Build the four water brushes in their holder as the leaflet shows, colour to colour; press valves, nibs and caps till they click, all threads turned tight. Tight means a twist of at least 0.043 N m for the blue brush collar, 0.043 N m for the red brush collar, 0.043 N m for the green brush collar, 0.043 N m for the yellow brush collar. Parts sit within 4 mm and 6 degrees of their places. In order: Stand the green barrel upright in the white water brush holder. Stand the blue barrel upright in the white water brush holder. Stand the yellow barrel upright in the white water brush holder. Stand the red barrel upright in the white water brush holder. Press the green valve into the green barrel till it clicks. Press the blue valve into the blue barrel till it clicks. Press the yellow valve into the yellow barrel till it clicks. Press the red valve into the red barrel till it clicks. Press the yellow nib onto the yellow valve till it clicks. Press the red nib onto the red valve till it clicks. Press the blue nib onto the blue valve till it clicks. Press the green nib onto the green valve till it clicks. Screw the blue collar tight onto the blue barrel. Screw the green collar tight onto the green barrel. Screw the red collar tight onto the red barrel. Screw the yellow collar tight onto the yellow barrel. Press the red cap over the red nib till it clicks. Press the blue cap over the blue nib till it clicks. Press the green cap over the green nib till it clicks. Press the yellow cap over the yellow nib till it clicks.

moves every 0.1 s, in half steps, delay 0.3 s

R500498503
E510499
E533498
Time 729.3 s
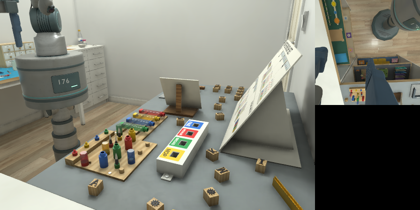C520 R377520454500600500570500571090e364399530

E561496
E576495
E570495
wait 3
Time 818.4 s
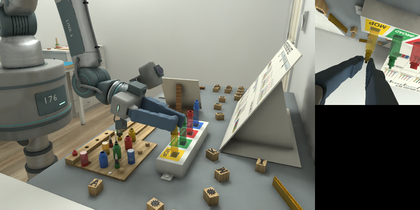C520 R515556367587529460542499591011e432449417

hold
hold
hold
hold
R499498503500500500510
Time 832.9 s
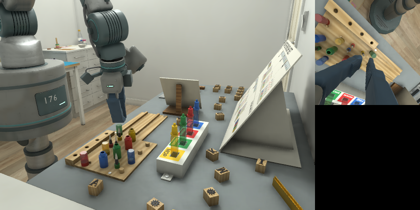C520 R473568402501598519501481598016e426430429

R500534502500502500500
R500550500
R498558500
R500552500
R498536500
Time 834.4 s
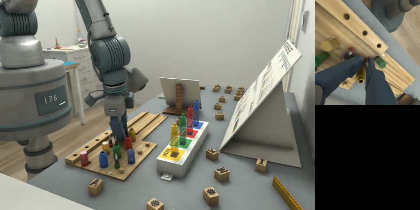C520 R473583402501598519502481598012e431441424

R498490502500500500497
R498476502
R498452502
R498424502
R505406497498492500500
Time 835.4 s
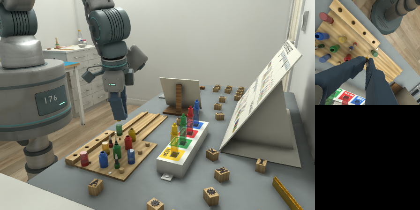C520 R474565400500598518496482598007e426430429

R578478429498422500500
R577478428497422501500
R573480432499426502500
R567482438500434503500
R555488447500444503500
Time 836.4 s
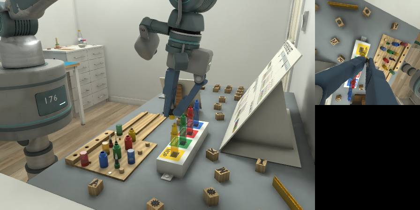C520 R509553368482598508409481536007e445471420

hold
hold
hold
R496496505
hold
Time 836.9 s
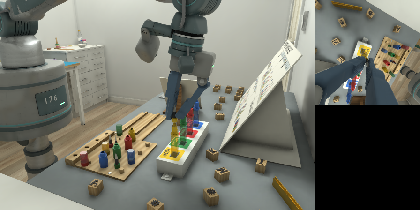C520 R509554368482598506408481534007e445471420

hold
hold
R499498505
R498498508502500499500
R498498513503500498500
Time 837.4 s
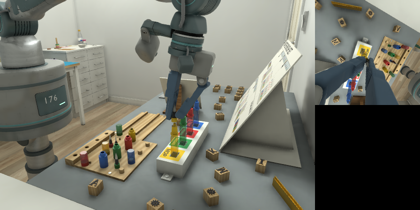C520 R509554368482598506408481534007e445471420

R496502509
R497506507
R498508504
R498508504
R498508504
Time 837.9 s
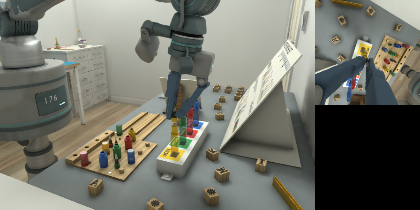C520 R509554369483598508408481534007e445470420

R497508502
R497508502
R498510504
R496514505
R498516504
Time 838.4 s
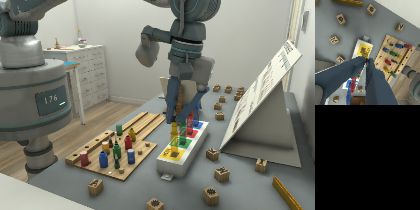C520 R509557369483598508408481534007e445471420

R498498504500500500500
hold
hold
hold
hold
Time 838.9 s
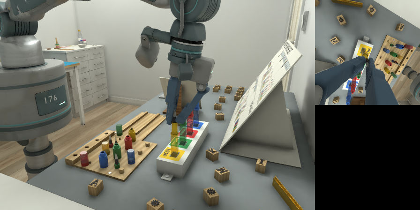C520 R509557369483598507408482534007e445472420

hold
R496498505500500500505
hold
hold
hold
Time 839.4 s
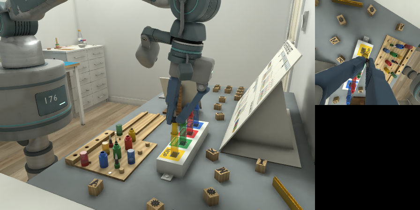C520 R509557369483598507408482534007e445471420

R498494504
R496480505
R495462503
R493444504500498500500
R488438507500494500500
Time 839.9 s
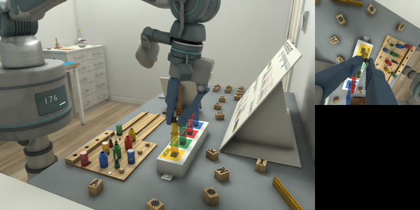C520 R509557369483598507408482534012e445471420

R468458516499478498500
R444490527500460496500
R421512539500442496500
R408520545499428496500
R399524551498420499500
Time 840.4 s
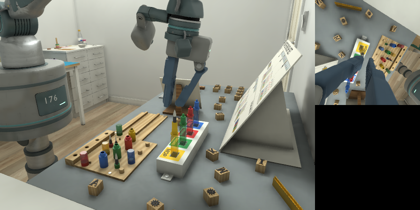C520 R506547370483598506406482528012e442460422

R397524551496420500500
R398528551496420504500
R399534550497420506500
R414552543498432506500
R435572532497450505500
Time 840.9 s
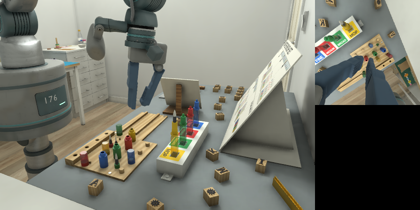C520 R484552381486599495406485468012e430433431

R461572520498472503500
R483552510
R496524502
hold
R499498502500500500500
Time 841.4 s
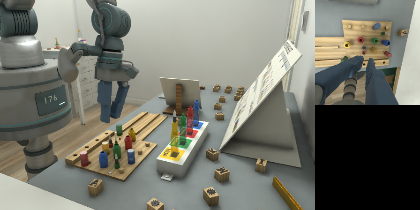C520 R465567390488598486436482426012e426427434

hold
hold
R496502499499492502500
R493508496499480502500
R493524496499480502500
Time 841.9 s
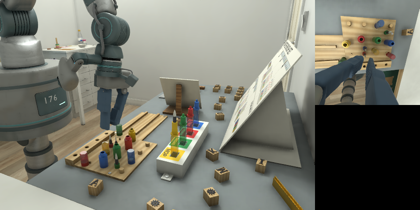C520 R464570391488598486436482425012e427429433

R496540499
R499550501
R500548503
R499534504
R499518504
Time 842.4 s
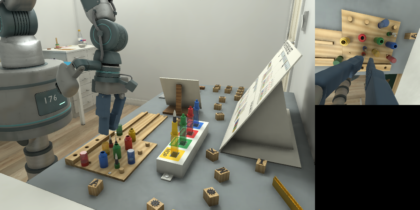C520 R463576390488598485445481419012e430433431

R500504503
R500500503
hold
hold
hold
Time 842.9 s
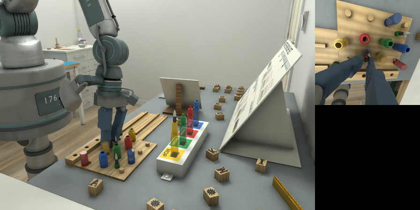C520 R464583390489598484445481419012e432437429

hold
hold
R500498500
hold
hold
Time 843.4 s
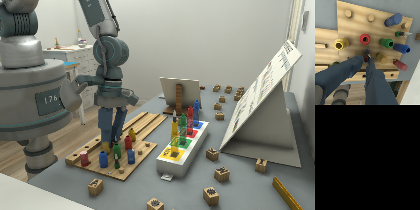C520 R464583390489598484445481419012e432437429

hold
R499496501500500500494
hold
hold
hold
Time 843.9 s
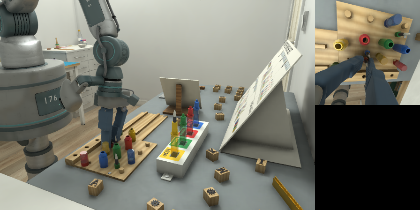C520 R464583390489598484445481419012e433437429

hold
hold
hold
hold
R497494503500500500497
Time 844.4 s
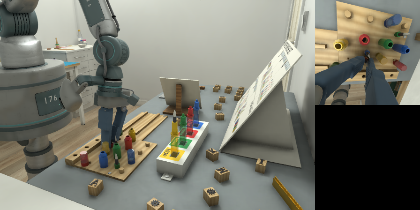C520 R464583390489598485445481419007e432437429

R497478503
R499456501
R499426501
R507408504500508497500
R530406507501528496500
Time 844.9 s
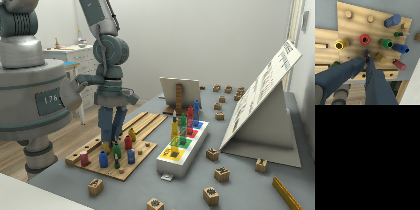C520 R464582390488598485445481419007e432436429

R560422510503554494500
R590450515505580494500
R612470518506598492500
R621480519505608494500
R622480519506610495500
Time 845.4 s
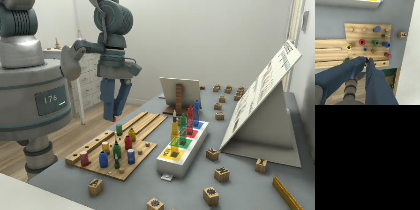C520 R472560391488599488425484436007e428427436

R623478518506608501500
R622480516506606504500
R618482514505602505500
R603486512504590507500
R569496509502560506500
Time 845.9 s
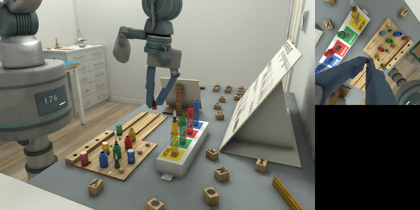C520 R500556394487599502402487514007e439440435

R534506504501532501500
R509506501
hold
hold
hold
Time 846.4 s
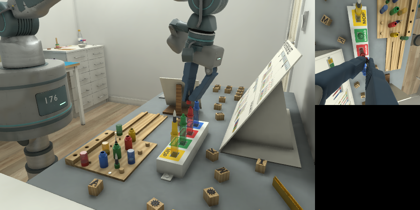C520 R522554397486598514432480570007e450463432

R499498502
R499498502
R500498500
R500498500499500502500
R500502500
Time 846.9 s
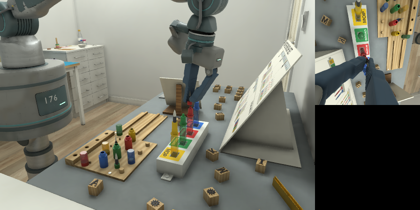C520 R522554397487598514432481571007e450463432

R499506502
R499508502
R496508502
R496508502
R496508502
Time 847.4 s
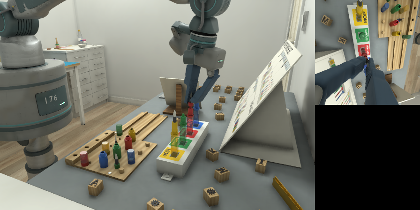C520 R523555396487598514432481571007e451465432

R499508502
R499512502
R498514503
R499498502
hold
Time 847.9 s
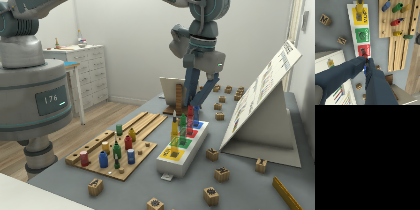C520 R523557396487598514432481571007e451467432

hold
R496498502
hold
hold
R496498502498500499506
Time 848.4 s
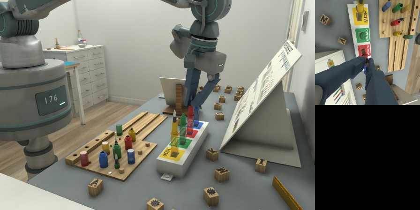C520 R523557396486598514432481571007e451467432

hold
hold
hold
hold
R498482503
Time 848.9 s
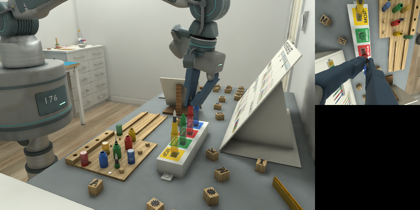C520 R523557396487598513432481571008e451466432

R495462504
R492444505500504500500
R486438503498510499500
R466460497496536500500
R441490492491568499500
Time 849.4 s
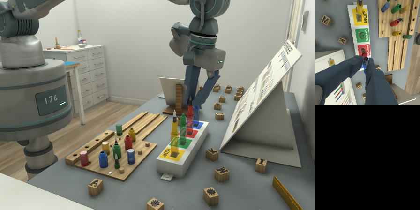C520 R523553396487598513432482571013e450462433

R419512486490594497500
R411518486489606496500
R407518483491610494500
R408518486494612494500
R406518485499612494500
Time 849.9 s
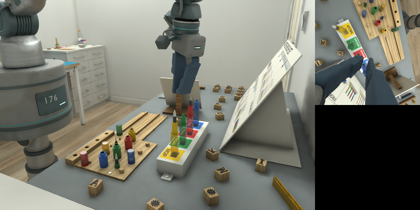C520 R510548395495599512477488597013e438441433

R407518486502612493500
R408522485506612491500
R410526485507610490500
R423546486508594491500
R441568491509570493500
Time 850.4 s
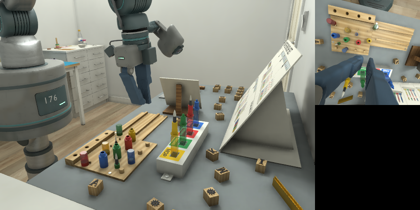C520 R487554390510599506568488572013e423426432

R468570497507540497500
R486552499502516500500
R498524502
R498508504498500500500
hold
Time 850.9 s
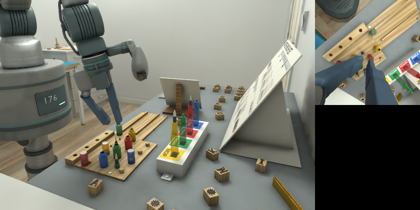C520 R472567388520598504596480517013e419427426

hold
hold
hold
R504504512
R507512520
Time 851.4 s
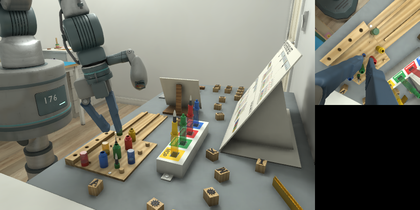C520 R472570388519598503597480516013e420429425

R505530520500500502500
R500542510
R498548502
R496542500
R496528502
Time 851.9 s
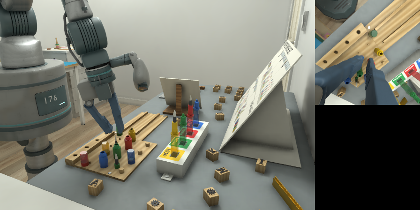C520 R473575391519598503597481516013e423432424

R496514502
hold
R498500502
hold
hold
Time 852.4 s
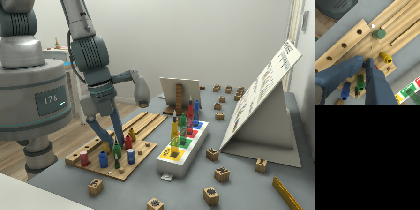C520 R473583390519598503597481516013e426437422

R498496502500500500494
hold
hold
R500498502500500500497
R500496502
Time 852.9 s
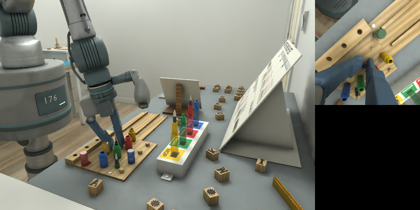C520 R472583390519598503597481516013e426437421

R498480504
R498458504
R498426504
R504404504500498500500
R530404513500494500500
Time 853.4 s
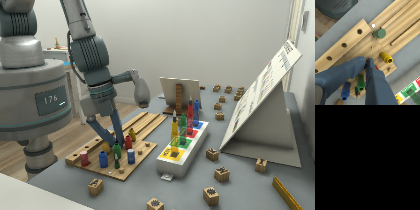C520 R472582390518598503597481516007e425436422

R561424524500492500500
R593452537500488500500
R608470542500486500500
R615478545500486500500
R616478546500486500500
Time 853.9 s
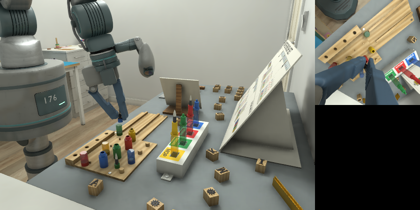C520 R478562392519598504596481519007e421425430

R615478545500486498500
R616480545500486498500
R611480543500486498500
R603482541500486498500
R572492530
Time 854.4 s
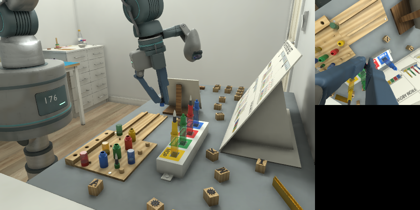C520 R510556404517598506593482532007e436434439

R537504516500496498500
R511504505
R502500500
hold
R498498502500500498500
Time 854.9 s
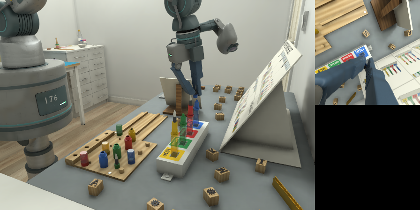C520 R529555411516598507590482539007e444442442

hold
hold
hold
hold
R498498500
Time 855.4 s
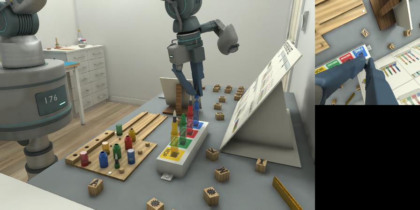C520 R530555411517598507590481539007e444442442

hold
R498496500
R498496500
hold
hold
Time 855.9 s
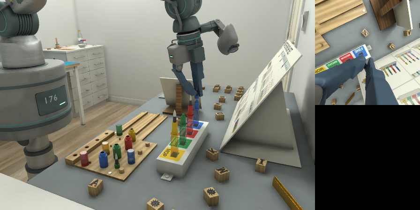C520 R530555411517598507590481539007e444442442

R496498499
R497498495
R497500493
R497504495502500500500
R498508500
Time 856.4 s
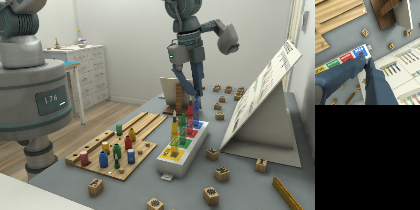C520 R530555411517598507590481539007e444442442

R498510502
R498510502
R498508502
R498510502
R498514502
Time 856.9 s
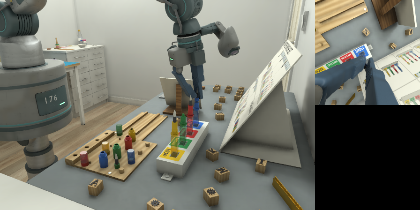C520 R530557410517598508590481539007e445444440

R498520502
R498498500500500500500
hold
hold
hold
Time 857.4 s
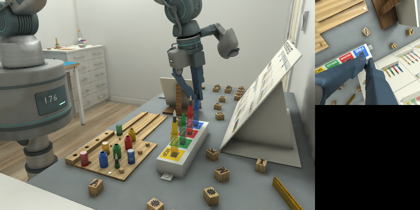C520 R530557410518598508590481539007e445444440

hold
hold
R496498501500500500506
hold
hold
